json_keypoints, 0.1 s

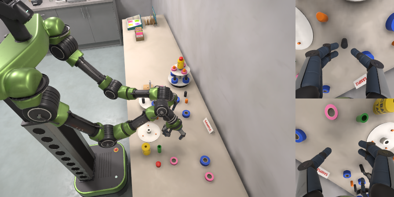R 638 -220 131, 0 0 -100, -85 53 0, 67, tips 0 -43 145, 12 42 146, -12 42 147. L 672 1 82, -1 0 -100, 81 59 0, 30, tips 0 24 145, 12 -23 147, -12 -23 146. Base. Camera 486 -746 1044, 3 68 -73, 99 -13 -7
{"right": {"points": [638.1, -219.4, 250.8, 674.8, -242.5, 130.7, 600.7, -196.6, 130.9], "thumb": [0.0, -42.6, 144.9], "index": [11.5, 41.7, 146.5], "middle": [-11.5, 41.6, 146.5]}, "left": {"points": [672.9, 0.4, 202.3, 692.5, 15.3, 82.2, 651.9, -14.1, 82.4], "thumb": [0.0, 24.0, 145.3], "index": [11.5, -23.1, 146.8], "middle": [-11.5, -23.3, 146.1]}, "base": [0.0, 0.0, 0.000]}

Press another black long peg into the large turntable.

{"right": {"points": [638.3, -218.9, 250.8, 674.9, -242.0, 130.8, 600.9, -196.1, 130.9], "thumb": [0.0, -42.7, 145.0], "index": [11.5, 41.9, 146.5]}, "left": {"points": [673.1, 1.0, 202.3, 692.8, 16.0, 82.2, 651.9, -13.6, 82.4], "thumb": [0.0, 23.7, 145.4], "index": [11.5, -23.0, 146.9], "middle": [-11.5, -23.4, 146.1]}, "base": [0.0, 0.1, 0.000]}
